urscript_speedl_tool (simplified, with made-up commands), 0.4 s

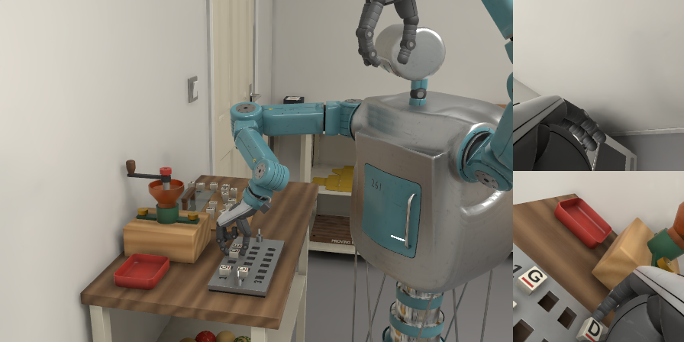R -52 586 1187, 8 100 -2, -97 8 22, 14, tips 15 26 124, 16 66 126, 7 45 63. L 194 65 778, 0 100 0, 88 0 47, 45, tips 15 -17 124, 21 -77 125, 4 -77 125. Base. Camera 1471, 0 30 95, 100 -1 0

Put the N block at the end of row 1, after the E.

right: speedl(in_tool([-0.004, -0.004, -0.050, -0.01, 0.00, 0.04]), a=5)
right: rq_move(210)
right: set_thumb([0.000, 0.000, 0.000])
right: set_index([0.000, 0.004, 0.000])
right: set_middle([-0.001, 0.000, 0.016])
left: speedl(in_tool([0.000, 0.000, 0.000, 0.00, 0.00, 0.00]), a=5)
left: rq_move(136)
left: set_thumb([0.000, 0.000, 0.000])
left: set_index([0.000, 0.000, 0.000])
left: set_middle([0.000, 0.000, 0.000])
set_base([0.000, 0.000, 0.000])
